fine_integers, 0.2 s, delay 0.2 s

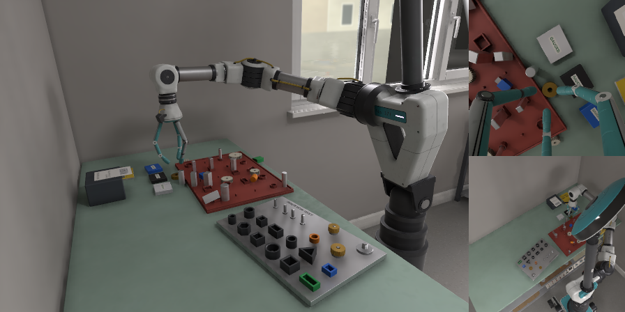R 697 -369 915, -1 1 -100, 52 -85 -1, 41, tips 0 -27 200, 23 13 200, -24 13 199. Base. Camera 806 703 1301, -28 -90 -34, -95 31 -5
69661,-36875,91480,-30116,-8510,79,4140,0,-2742,19951,2322,1342,19969,-2353,1338,19911,0,0,0

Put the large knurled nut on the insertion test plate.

70137,-37805,91072,-29946,-9402,20,4165,0,-2747,19948,2348,1362,19976,-2332,1358,19901,5,18,1
